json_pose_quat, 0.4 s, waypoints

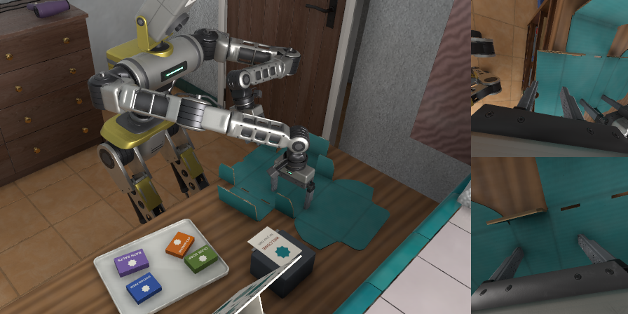R 583 -12 15, 0 1 -100, -100 3 0, 108. L 366 94 62, 37 -3 -93, 92 -14 37, 44. Base. Camera 1043 -920 928, -47 64 -61, 79 61 3
{"right": {"position": [0.583, -0.012, 0.015], "rotation": [0.002, -0.697, 0.717, 0.002], "gripper": 0.108}, "left": {"position": [0.366, 0.094, 0.062], "rotation": [0.135, 0.743, 0.643, 0.129], "gripper": 0.044}, "base": [0.000, 0.000, 0.000]}

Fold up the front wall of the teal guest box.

{"right": {"position": [0.582, -0.012, 0.001], "rotation": [0.001, -0.700, 0.714, 0.002], "gripper": 0.110}, "left": {"position": [0.364, 0.086, 0.020], "rotation": [0.155, 0.700, 0.681, 0.150], "gripper": 0.048}}
